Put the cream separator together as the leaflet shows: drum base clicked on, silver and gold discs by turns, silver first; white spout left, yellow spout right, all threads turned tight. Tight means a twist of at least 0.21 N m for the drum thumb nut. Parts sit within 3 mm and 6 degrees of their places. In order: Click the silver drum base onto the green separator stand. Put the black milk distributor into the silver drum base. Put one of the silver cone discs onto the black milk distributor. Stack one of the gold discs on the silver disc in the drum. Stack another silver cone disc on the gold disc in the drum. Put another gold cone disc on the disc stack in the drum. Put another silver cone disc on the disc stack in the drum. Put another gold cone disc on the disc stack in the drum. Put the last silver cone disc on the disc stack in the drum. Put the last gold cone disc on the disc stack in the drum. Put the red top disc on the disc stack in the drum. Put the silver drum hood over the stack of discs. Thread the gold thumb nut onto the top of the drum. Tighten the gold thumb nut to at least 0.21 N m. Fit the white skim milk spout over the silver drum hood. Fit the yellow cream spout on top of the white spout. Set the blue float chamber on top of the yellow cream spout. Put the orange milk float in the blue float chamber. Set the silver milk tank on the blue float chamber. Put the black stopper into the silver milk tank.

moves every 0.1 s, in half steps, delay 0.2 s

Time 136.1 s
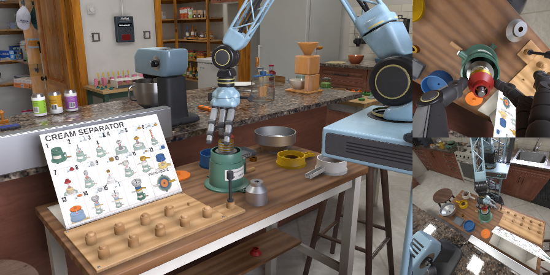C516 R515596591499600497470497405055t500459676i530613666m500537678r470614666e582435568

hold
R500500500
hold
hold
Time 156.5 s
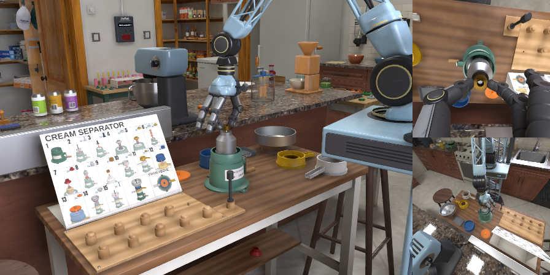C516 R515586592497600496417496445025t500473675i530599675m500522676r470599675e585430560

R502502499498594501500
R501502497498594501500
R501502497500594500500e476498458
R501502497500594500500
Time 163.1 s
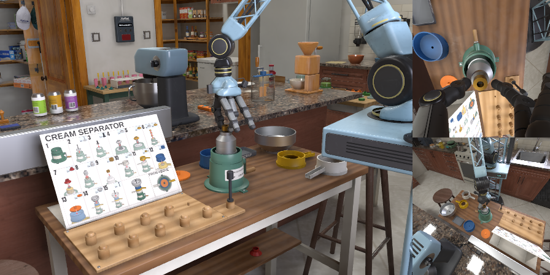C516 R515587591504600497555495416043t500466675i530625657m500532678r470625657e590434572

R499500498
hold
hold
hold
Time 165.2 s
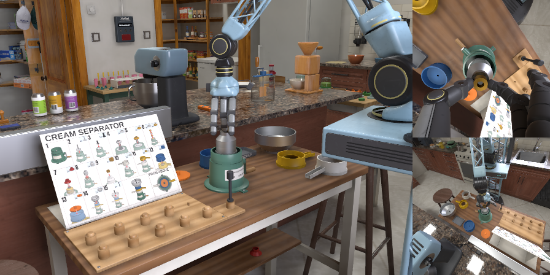C516 R515587591501600496476496403025t500473675i530603673m500521677r470603673e587432566

R502500499500600500500
R502500499500598500500
R502500499500598500500
R502500499498596501500e481494458
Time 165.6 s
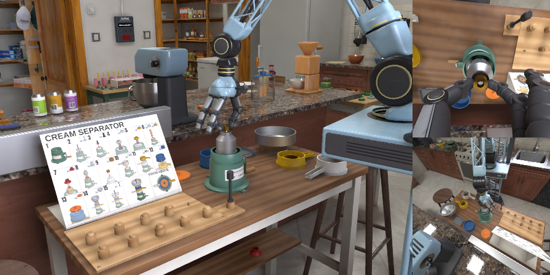C516 R515587592497600496416496446025t500473675i530599675m500521677r470599675e584430559

R501500497498594501500
R501500497500594500500
R501500497500594500500
R501500497500594500500
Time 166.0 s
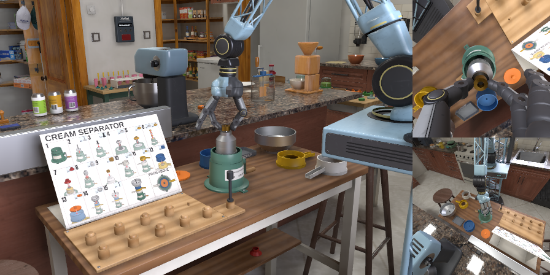C516 R515587592495600498401496514025t500473675i530599675m500522677r470599675e581429551

R501500497500592500500
R499500498500592500500
R499500498500594500500
R499500496500594500500
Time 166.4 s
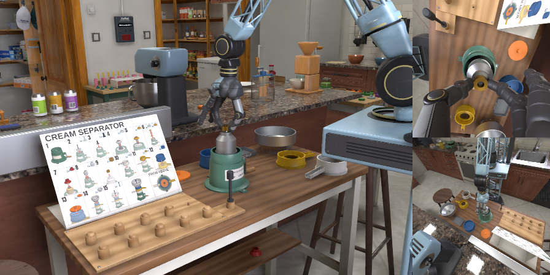C516 R515587592495600502433496574025t500473675i530599675m500522677r470599675e577429544

R499500496500594500500
R499500496500594500500
R499502498500594500500
R499502498499596498500
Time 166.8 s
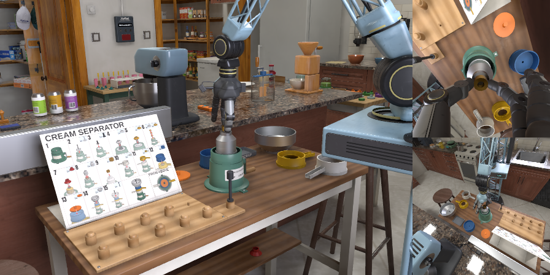C516 R516587592497600504488496599025t500473675i530599675m500522677r470599675e572430535

R499500498499598498500
R497502499500598500500
R497502499500598500500
R499502498500600500500
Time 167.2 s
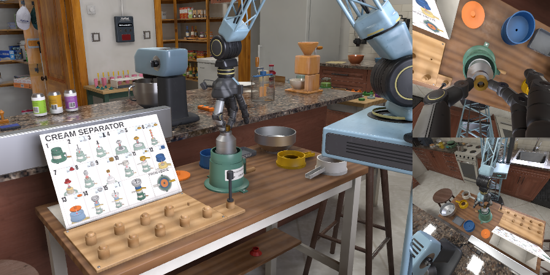C516 R516587591501600505563496578025t500473675i530599675m500522677r470599675e565433527

R497502499500598500500e460528455
R499502498500568500500
R499502498500528500500
R500500500
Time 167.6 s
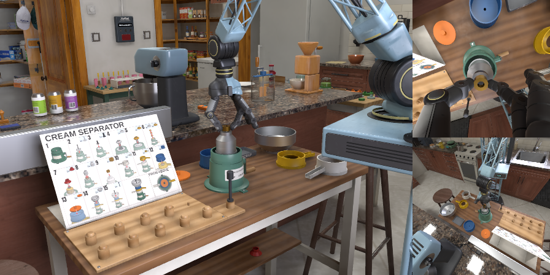C516 R516587591504600503599496516025t500474675i530599675m500522677r470599675e558438518

hold
Rt500511497m500484495
Rt500504499m500493498
Rt500499500m500499500
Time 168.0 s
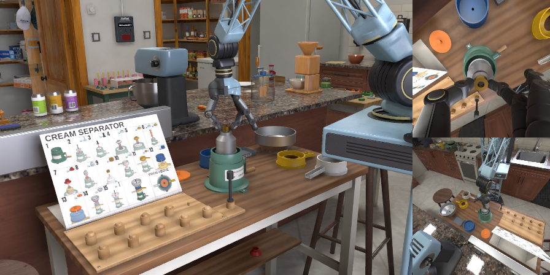C516 R515587591504600503600496503025t500474675i530599675m500522677r470599675e556439516

Rm500501500
Rt500499500
Rt500499500m500500499
Rt500498500m500501500
Rt500494500i500506497m500506500r500506497
Rt500494500i500514491m500508500r500514491
Ri500514491m500506501r500514491
Ri500513491r500512491
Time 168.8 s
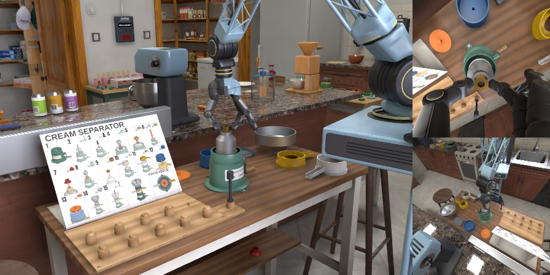C516 R515587591504600503600496504032t500470675i530600674m500526677r470600674e556439516

Ri500513490r500513490
R500500500500498500500i500510491r500511491
R500500500500466500500i500507494
R503500501500426500500
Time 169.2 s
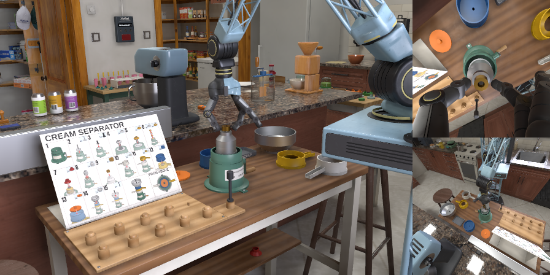C516 R515587591504600503600496504043t500466675i530615665m500532678r470615665e556439516

R503500501500404500500i500502498
R503500501500400500500
R500498500500402500500
R501498502500402500500
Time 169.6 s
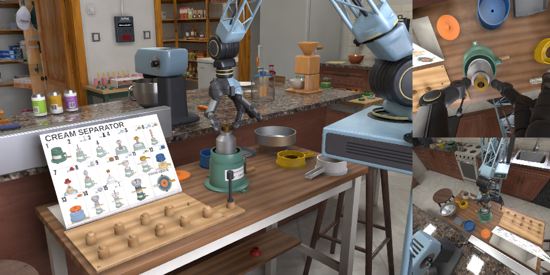C516 R516587591503600504592496538043t500465675i530624657m500532678r470624657e561436522

R501498502500402500500i500501500
R501498502501404502500
R500500500501406502500
R500500500500408500500
